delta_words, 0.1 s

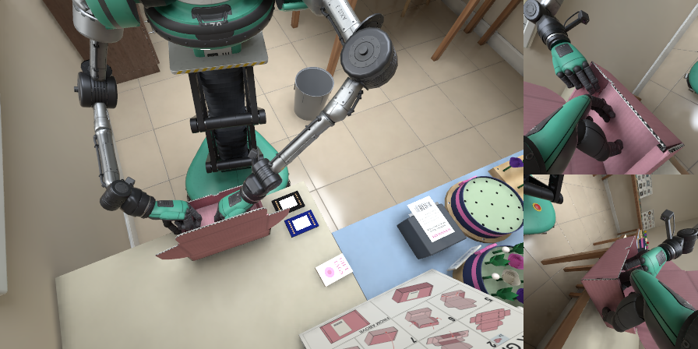R -207 813 211, 25 83 -50, 90 -1 44, 22, tips 15 32 122, 23 72 125, 6 65 125, -10 41 61, -21 40 55. L -69 824 251, 9 97 -22, 98 -5 19, 42, tips 15 -19 124, 24 -76 125, 6 -75 125, -10 -40 66, -22 -39 59. Base. Camera 1605, 1 90 43, 100 -1 0

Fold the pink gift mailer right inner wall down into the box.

R left 1 up 1 near 2 tipaway 3 tipright 8 close 17t502513496i500497499m500490497r500500500l500500500 L right 1 down 9 away 1 tipright 1 open 5t500500500i503490501m500500500r500500500l500500500 B500500500
